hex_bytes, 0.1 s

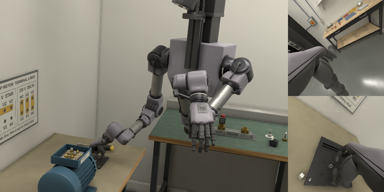R -200 859 1824, 0 100 0, -83 0 55, 10, tips 16 29 108, 22 64 110, 5 43 74, -11 40 66, -27 37 59. L 209 462 1170, 0 100 0, -5 0 100, 96, tips 15 12 123, 26 -105 124, 5 -106 125, -16 -106 122, -40 -102 103. Base. Camera 883, 2 26 97, 100 -7 0

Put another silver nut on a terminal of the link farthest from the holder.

8067FB849800800800E44800800800800800800800800800800800800800800800800800800800800800000800800800800800800800800800800800800800800800800800800
